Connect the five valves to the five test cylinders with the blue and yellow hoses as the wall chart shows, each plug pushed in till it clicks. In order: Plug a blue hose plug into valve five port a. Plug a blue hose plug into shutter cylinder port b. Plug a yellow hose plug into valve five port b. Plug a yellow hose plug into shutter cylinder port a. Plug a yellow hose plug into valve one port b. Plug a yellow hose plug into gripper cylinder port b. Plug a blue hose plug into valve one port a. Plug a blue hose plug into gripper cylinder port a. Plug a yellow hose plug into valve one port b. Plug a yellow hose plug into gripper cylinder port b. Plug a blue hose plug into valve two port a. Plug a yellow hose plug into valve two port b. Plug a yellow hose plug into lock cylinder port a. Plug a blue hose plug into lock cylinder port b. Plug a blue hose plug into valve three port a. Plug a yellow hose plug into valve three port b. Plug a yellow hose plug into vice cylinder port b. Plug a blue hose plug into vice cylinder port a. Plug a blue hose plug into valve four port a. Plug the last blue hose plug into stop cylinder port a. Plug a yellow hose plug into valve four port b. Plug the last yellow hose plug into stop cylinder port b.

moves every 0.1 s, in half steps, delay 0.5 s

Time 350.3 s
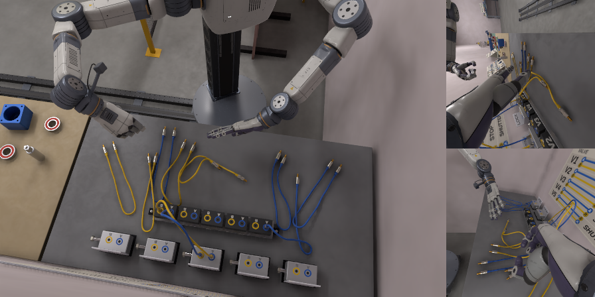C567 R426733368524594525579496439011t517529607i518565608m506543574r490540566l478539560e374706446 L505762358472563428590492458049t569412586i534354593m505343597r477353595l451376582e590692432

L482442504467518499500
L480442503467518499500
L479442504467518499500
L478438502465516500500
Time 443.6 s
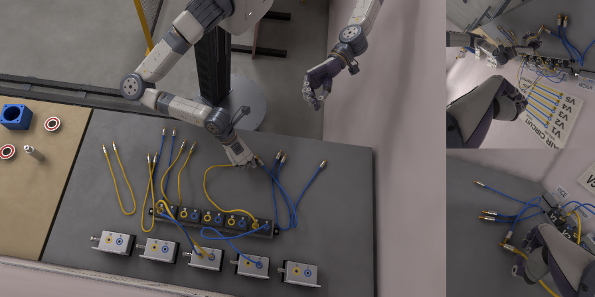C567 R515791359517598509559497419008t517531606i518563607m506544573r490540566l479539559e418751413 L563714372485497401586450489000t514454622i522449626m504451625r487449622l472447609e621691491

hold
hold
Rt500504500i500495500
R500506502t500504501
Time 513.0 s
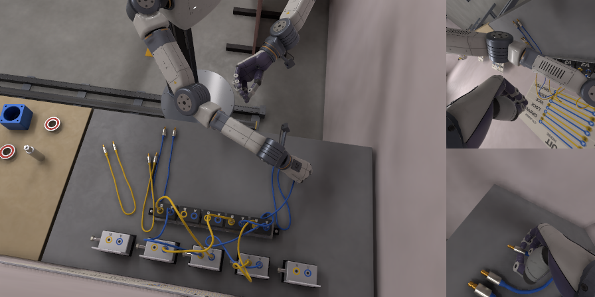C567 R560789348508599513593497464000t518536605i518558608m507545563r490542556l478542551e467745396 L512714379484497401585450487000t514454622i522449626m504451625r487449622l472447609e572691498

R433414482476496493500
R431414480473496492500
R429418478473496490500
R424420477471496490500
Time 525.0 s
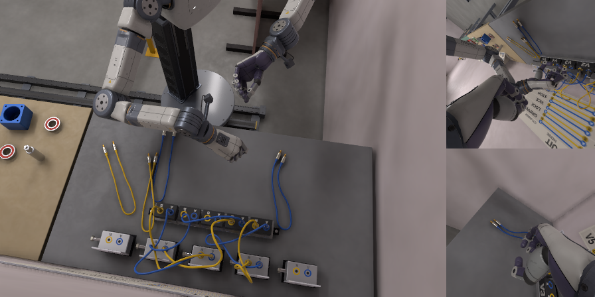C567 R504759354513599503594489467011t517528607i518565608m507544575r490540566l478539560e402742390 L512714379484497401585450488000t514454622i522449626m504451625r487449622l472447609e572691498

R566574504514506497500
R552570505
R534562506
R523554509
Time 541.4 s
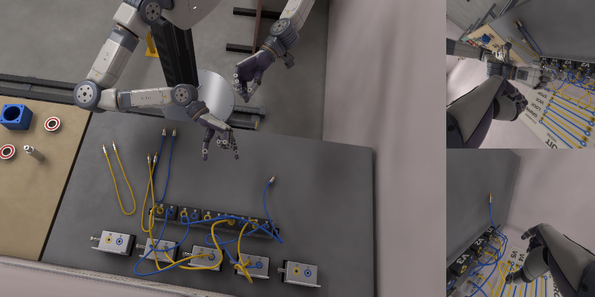C567 R492746346503538407600500503058t515497624i515597626m506544574r490540566l479539559e386739396 L512714379484497401585450487000t514454622i522449626m504451625r487449622l472447609e572691498

B451469500
B446466500
B447466500
B451468500
B458473500
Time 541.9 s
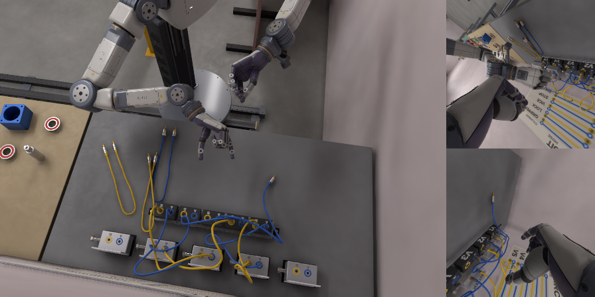C567 R486747346503538407600501503058t515497624i515597626m506544574r490540566l479539559e379739397 L506714380484497401586450487000t514454622i522449626m504451625r487449622l472447609e565691499

B467479499
B478486499
hold
hold
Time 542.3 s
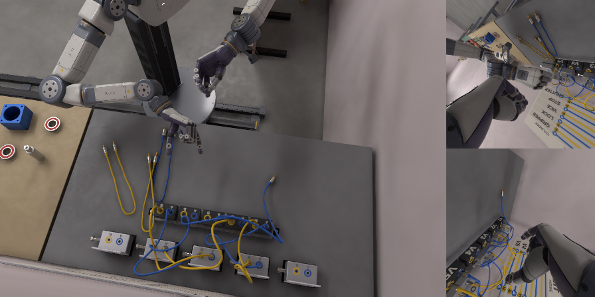C567 R459746351503537407600500503058t515497624i515597626m506544574r490540566l479539559e354739401 L480713385484497401585449487000t514454622i522449626m504451625r487449622l472447609e540691503

hold
hold
hold
hold
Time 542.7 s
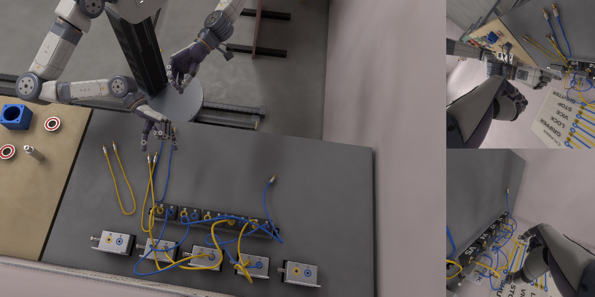C567 R441746354503537407600500503058t515497624i515597626m506544574r490540566l479539559e336739404 L462713387483497401585449487000t514454622i522449626m504451625r487449622l472447609e523691505

hold
hold
hold
R492512499512498501500t500507499i499491496
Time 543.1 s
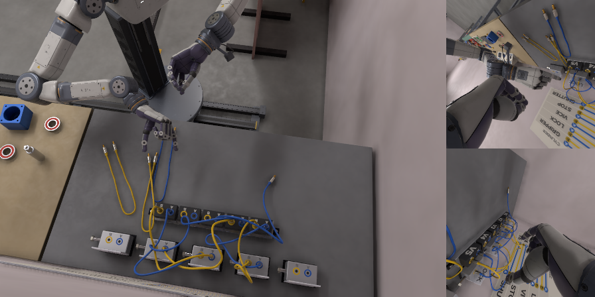C567 R443747353503538407600500503058t515497624i515597626m506544574r490540566l479539559e336739404 L464714387484497401586450487000t514454622i522449626m504451625r487449622l472447609e523691506

R484524497522498503500t500511493i499488492
R480530495530498504500t500512488i500487485
R482532495536496504500t501512484i502489486
R482530495538496504500t502512488i502490491
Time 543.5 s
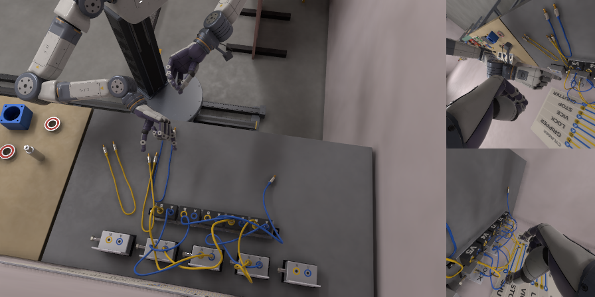C567 R442746354503538407600500503058t515497624i515597626m506544574r490540566l479539559e336739404 L462714387483497401585450487000t514454622i522449626m504451625r487449622l472447609e523691505

R482528495538496504500t501513494i501490497
R484528495538496504500i501494499
R484526495538496504500t501508499i501495500
R486524495538496504500t500501500i500499500
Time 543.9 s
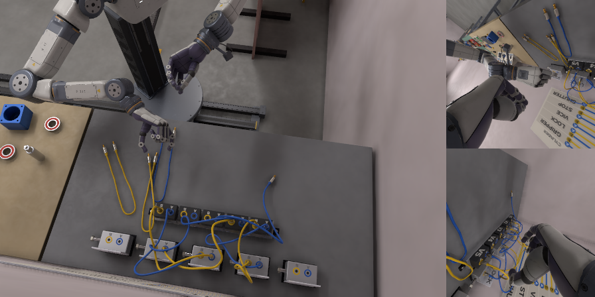C567 R440751353503549413600501504039t515509618i515583617m506544574r490540566l479539559e334734404 L462714387483497401585450487000t514454622i522449626m504451625r487449622l472447609e523691505

R486526495538496504500t500498499i501496499m500500499r500500499l500500499
R488526495538496504500t500499500i500497500m499500500r500500501l500500501
R488524495536496504500t500503500m500500501r500500501l500500501
R488526495538496504500t500502500m500500501
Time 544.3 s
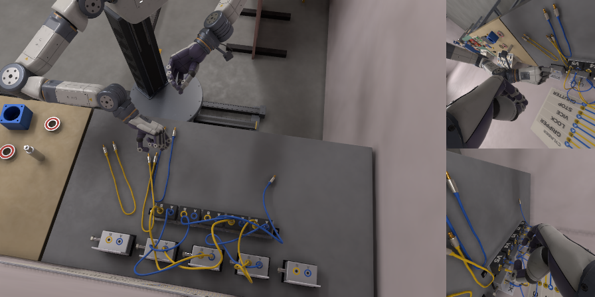C567 R436758353504570429600502508018t517523607i517570608m506544574r490540566l479539559e331726403 L462714387483497401585450487000t514454622i522449626m504451625r487449622l472447609e523691505

R488526495538496504500t501506498i501493498m500500498r500500498l500500498
R488526495538496504500t500501500i500499500m500500499r500500499l500500499
R488526495536496504500t500503499i500497499r500500499
R488528495536498504500t500499501i499503501m500500501r500500501
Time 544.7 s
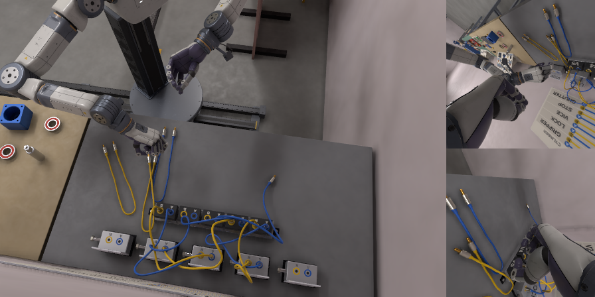C567 R433764353504587450599502511015t517525606i518566607m506544574r490540566l479539559e332725402 L462714387483497401585450487000t514454622i522449626m504451625r487449622l472447609e523691505

R488530497538498504500m500500501
R486532495538496506500
R486534495536496506500i500501500
R488536497536496504500
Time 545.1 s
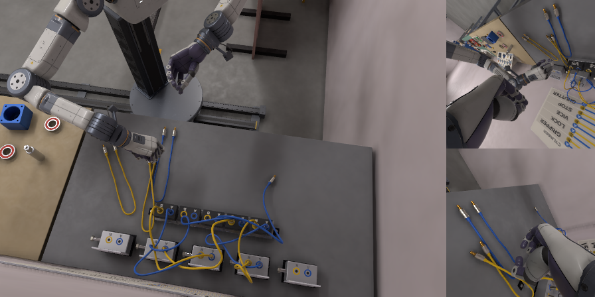C567 R431769353503597475599501515008t517529605i518562607m506543573r490540565l478539559e337730400 L462714387483497401585450487000t514454622i522449626m504451625r487449622l472447609e523691505

R488540499536496504500
R488542501532496504500
R488544503528496504500
R490540505518498503500
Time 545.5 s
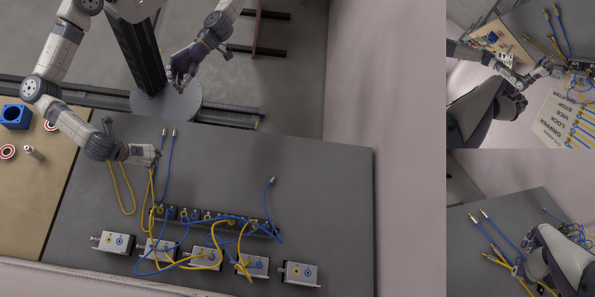C567 R428775353500600502598499517010t517529606i517565608m506543574r490540566l478539559e345736398 L462714387483497401585450487000t514454622i522449626m504451625r487449622l472447609e523691505

R494530506
hold
R500506502
R500500500
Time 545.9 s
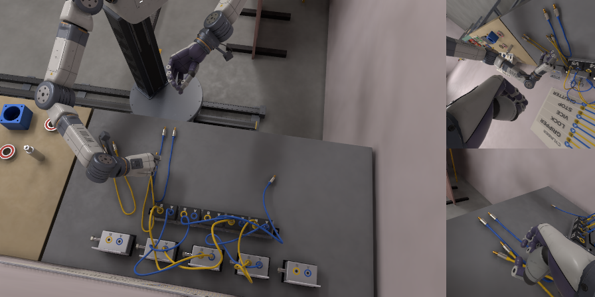C567 R425783353498596527598497520011t517529606i518566608m506543574r490540566l478539559e354741396 L462714387483497401585450487000t514454622i522449626m504451625r487449622l472447609e523691505

hold
R498498502498500502500t499494500i499506500
R493496510495500508500t498485505i498517506
R485492521491502517500t498483513i498520516
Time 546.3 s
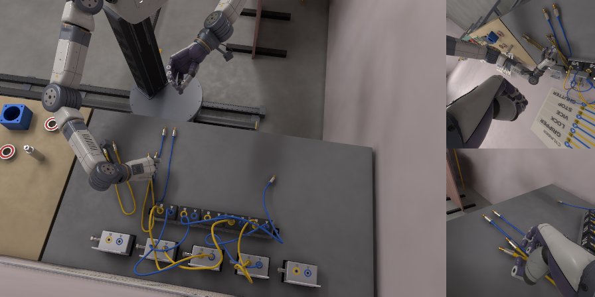C567 R424789355496594535598496520011t517529606i518566608m506543574r490540566l478539559e357744397 L462714387483497401585450487000t514454622i522449626m504451625r487449622l472447609e523691505

R478490529486502525500t499483515
R476492534484502527500i500505507
R476504534489502519500i500502502
R480514527
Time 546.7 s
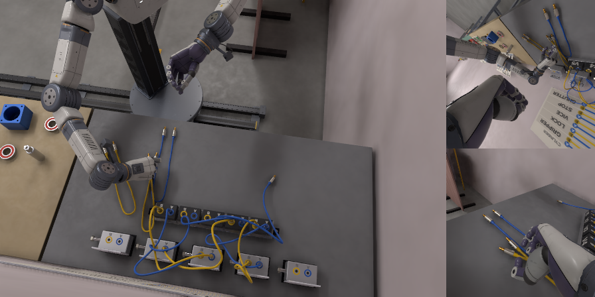C567 R423789355495594534598498520016t517525607i517569608m506543574r490540566l478539559e357743397 L463714387483497401585450487000t514454622i522449626m504451625r487449622l472447609e523691505

R487520515t500499500
R496518506
R514512503
R528504504
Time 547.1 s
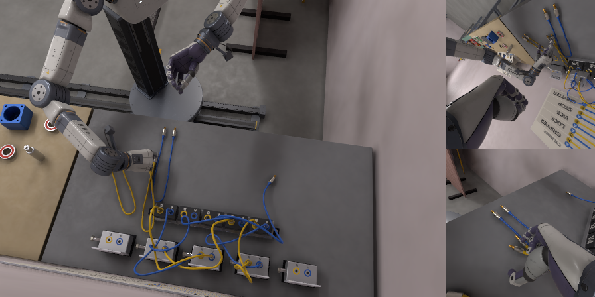C567 R418788361480595524597516519045t515505623i515587624m506543574r490540566l478539559e349740398 L462714387483497401585450487000t514454622i522449626m504451625r487449622l472447609e523691505

R534502506
R530500504t500502499i500498495
R518490495502500494500t501508492i501490483
R505478482503500486500t501511484i501490484
